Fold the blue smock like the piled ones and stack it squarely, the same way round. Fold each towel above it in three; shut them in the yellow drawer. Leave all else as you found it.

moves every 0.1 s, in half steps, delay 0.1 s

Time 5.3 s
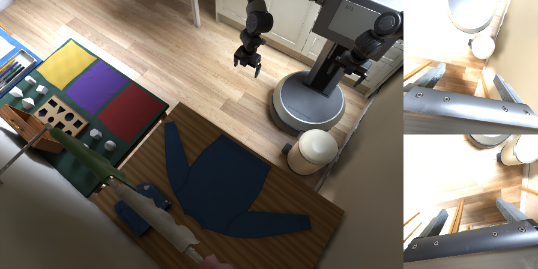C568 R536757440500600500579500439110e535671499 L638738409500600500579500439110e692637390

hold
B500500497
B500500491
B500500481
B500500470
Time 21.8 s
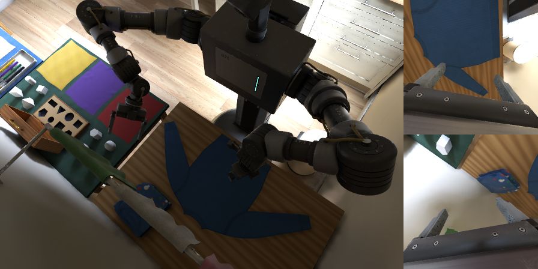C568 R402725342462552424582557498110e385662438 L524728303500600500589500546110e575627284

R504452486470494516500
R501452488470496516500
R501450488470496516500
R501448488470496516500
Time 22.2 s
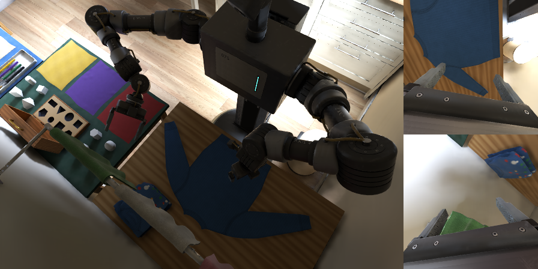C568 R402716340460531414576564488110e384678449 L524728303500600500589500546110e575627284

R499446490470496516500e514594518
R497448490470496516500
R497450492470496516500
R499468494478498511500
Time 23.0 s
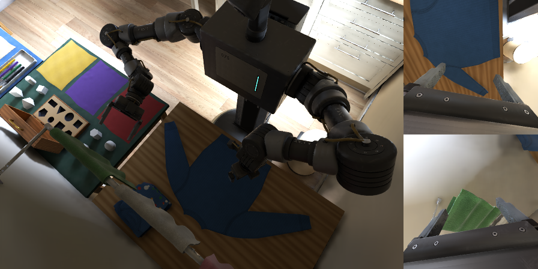C568 R402703338460502408567569473110e387703452 L524728303500600500589500546110e574627284

hold
R507518505514494504460 L501504494500486500460
R515536512527490507460 L501510490500472500460
R516546518535488510460 L504512486500466500460
R518548518537488511460 L504512486500466500460
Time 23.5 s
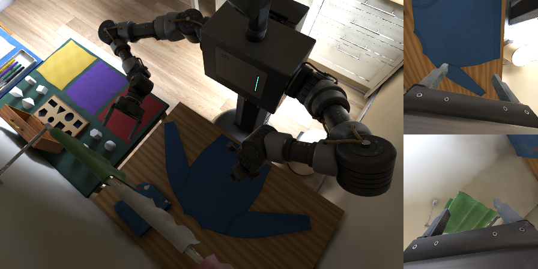C568 R403706338462507408566572478099e386699455 L524729302500600500586500551099e575628283

R516548520537488511460 L502512486500466500460
R514548520537488511473 L501512488500466500466
R516552520537488511500 L501512488500466500500e505520489
R516550520537490511500 L501512488500466500500e508528483
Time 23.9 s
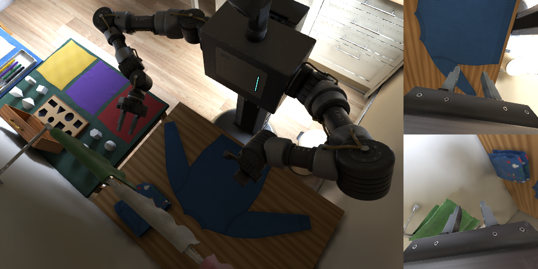C568 R406716342469529409560580505036e385687458 L525732299500600500569500572041e575630282

R516550520537490511500 L502512486500466500500e506526485
R514548520537488513500 L502512486500466500500
R513550522539488513500 L504514486498466500500
R513548522537490511500 L501512488498466500500
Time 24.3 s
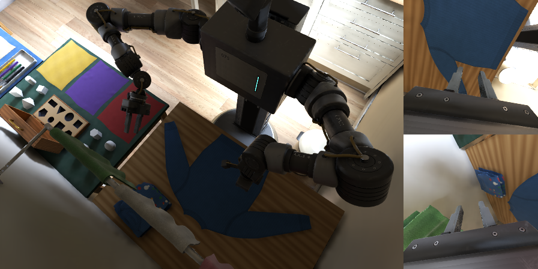C568 R410726346473548417552580529036e384677452 L525734297500600501550499587035e576635279

R513548522537490511500e503442430 L501512488500466500500
R513548522537488511500e505448428 L502512486500466502500
R511546522537488511500 L502512486500468502500
R513544524537488511500 L502512486500468500500
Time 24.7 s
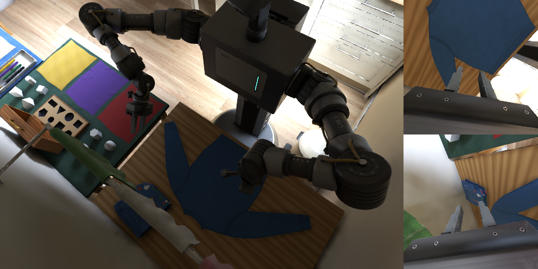C568 R412735351474566429543574553036e384667439 L525737294500600500527500596035e577637277

R517542524533484506500 L500512488500468500500
R523540523528480501500 L498512488500468500500
R525542525526478499500 L498510488500470500500
R527538526526476499500 L498510488500470500500
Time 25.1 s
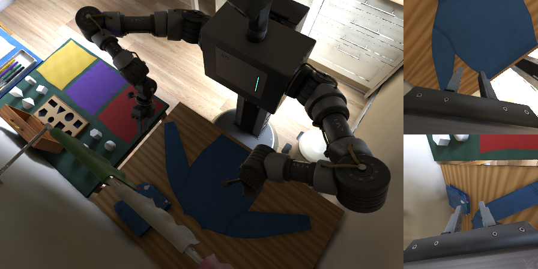C568 R416744355478579443532561572036e386663430 L525739291500600500505500600035e577640276

R527538524526476499500 L498512488500470500500e496506498
R528538522527476497500 L498514486500470500500e496504498
R527540524527476497500 L498512486500470500500e497508496
R525538525527476497500 L498512488500468500500e503522488
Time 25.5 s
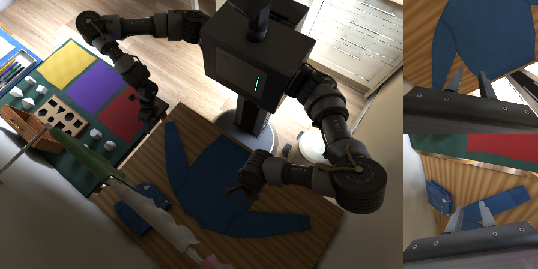C568 R421752360487589456519546587036e386664426 L525742289500600500484500599035e577641275

R527536526526476499500 L498510488500468500500e506532487
R525536525526476499500 L498512486500470500500
R527536526527476497500 L498512486500470500500
R525536527527476497500 L498512486500470500500
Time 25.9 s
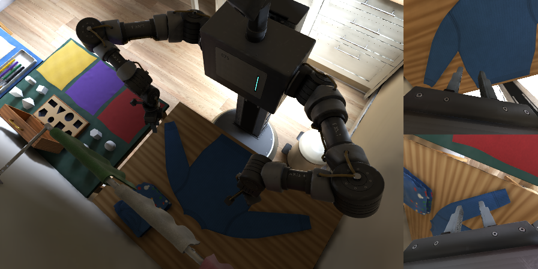C568 R425759365493595469506531595036e387666418 L524744287500600500465500594035e577646273

R523536527524476499500 L498512488500470500500
R523536525524476499500 L498512488500470500500
R525536525527476497500e519510444 L498512488500468500500
R523534525527478497500 L498512488498470500500
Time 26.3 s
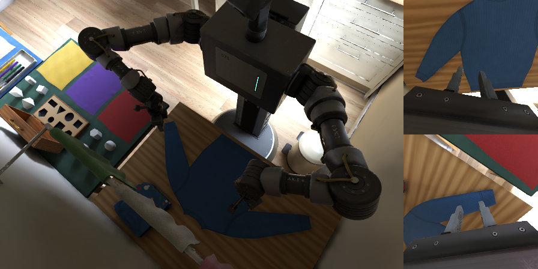C568 R430766370498599486490514598036e389669410 L524746284500600500446500584035e577649272

R514520516516486500500 L499508492498482500500
L500502498500494500500
hold
L500498502
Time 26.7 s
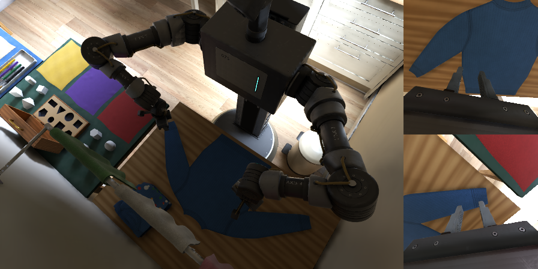C568 R434772374500600500477500597036e392670402 L524748281500600500432500574035e577651272

hold
R503514508
R505540527
R507562543
